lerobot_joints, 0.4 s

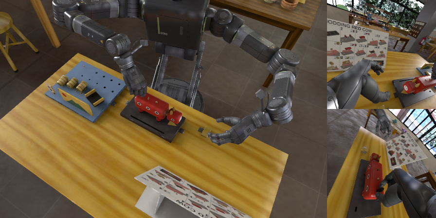R joints 118 37 -98 110 92 -55 25, 477 -31 127, -2 -1 -100, 61 79 -2, 5, tips 16 33 124, 16 60 125, 7 45 63, -10 43 56, -22 42 51. L joints 84 66 -64 77 130 -63 8, 566 304 155, -18 -77 -61, -98 22 1, 58, tips 15 -10 124, 24 -83 125, 6 -83 125, -10 -40 66, -22 -39 60. Torso joints 185. Base. Camera 1017 228 900, -53 -15 -83, -29 96 1
{"right_j1.pos": 118.3, "right_j2.pos": 37.0, "right_j3.pos": -97.9, "right_j4.pos": 110.4, "right_j5.pos": 92.0, "right_j6.pos": -54.5, "right_j7.pos": 24.8, "right_grip.pos": 5, "right_thumb_x.pos": 16.0, "right_thumb_y.pos": 32.7, "right_thumb_z.pos": 123.7, "right_index_x.pos": 16.3, "right_index_y.pos": 60.0, "right_index_z.pos": 125.1, "right_middle_x.pos": 6.7, "right_middle_y.pos": 44.9, "right_middle_z.pos": 62.7, "right_ring_x.pos": -9.9, "right_ring_y.pos": 42.9, "right_ring_z.pos": 55.7, "right_little_x.pos": -21.8, "right_little_y.pos": 41.7, "right_little_z.pos": 50.8, "left_j1.pos": 84.3, "left_j2.pos": 65.8, "left_j3.pos": -64.0, "left_j4.pos": 77.5, "left_j5.pos": 130.0, "left_j6.pos": -62.8, "left_j7.pos": 7.9, "left_grip.pos": 61, "left_thumb_x.pos": 14.8, "left_thumb_y.pos": -10.1, "left_thumb_z.pos": 124.4, "left_index_x.pos": 23.6, "left_index_y.pos": -83.0, "left_index_z.pos": 125.4, "left_middle_x.pos": 6.2, "left_middle_y.pos": -83.3, "left_middle_z.pos": 125.0, "left_ring_x.pos": -9.9, "left_ring_y.pos": -40.0, "left_ring_z.pos": 66.0, "left_little_x.pos": -21.6, "left_little_y.pos": -39.5, "left_little_z.pos": 59.6, "t1.pos": 185.3, "forward.pos": 0.0, "left.pos": 0.0, "turn_left.pos": 0.0}

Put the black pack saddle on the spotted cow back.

{"right_j1.pos": 121.3, "right_j2.pos": 36.5, "right_j3.pos": -94.3, "right_j4.pos": 107.7, "right_j5.pos": 97.3, "right_j6.pos": -59.0, "right_j7.pos": 22.4, "right_grip.pos": 10, "right_thumb_x.pos": 15.4, "right_thumb_y.pos": 29.1, "right_thumb_z.pos": 123.7, "right_index_x.pos": 15.9, "right_index_y.pos": 63.5, "right_index_z.pos": 125.1, "right_middle_x.pos": 6.7, "right_middle_y.pos": 43.9, "right_middle_z.pos": 67.3, "right_ring_x.pos": -9.9, "right_ring_y.pos": 41.4, "right_ring_z.pos": 59.7, "right_little_x.pos": -21.3, "right_little_y.pos": 40.2, "right_little_z.pos": 53.8, "left_j1.pos": 84.3, "left_j2.pos": 65.9, "left_j3.pos": -64.0, "left_j4.pos": 77.5, "left_j5.pos": 130.1, "left_j6.pos": -62.8, "left_j7.pos": 7.9, "left_grip.pos": 60, "left_thumb_x.pos": 14.6, "left_thumb_y.pos": -10.7, "left_thumb_z.pos": 124.4, "left_index_x.pos": 23.6, "left_index_y.pos": -83.2, "left_index_z.pos": 125.4, "left_middle_x.pos": 6.2, "left_middle_y.pos": -83.4, "left_middle_z.pos": 124.9, "left_ring_x.pos": -10.0, "left_ring_y.pos": -40.2, "left_ring_z.pos": 65.3, "left_little_x.pos": -21.6, "left_little_y.pos": -38.8, "left_little_z.pos": 59.8, "t1.pos": 185.4, "forward.pos": 0.0, "left.pos": 0.0, "turn_left.pos": 0.0}
